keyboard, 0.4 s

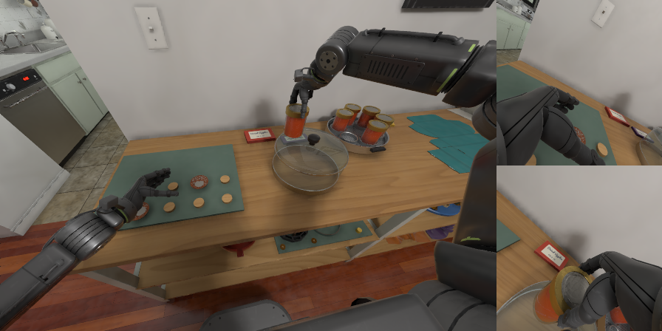R 164 257 518, 0 100 -2, -18 2 98, 68, tips 12 1 105, 20 83 106, 5 81 105, -8 36 47, -18 35 42. L -227 376 308, 82 29 50, 52 0 -85, 81, tips 13 11 103, 18 -89 104, 3 -90 105, -11 -90 103, -24 -88 86. Base. Head -11 45. Camera 1276, 0 71 71, 100 0 0

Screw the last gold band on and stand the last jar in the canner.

R> d10 f2 w14 q3 x15 L> a2
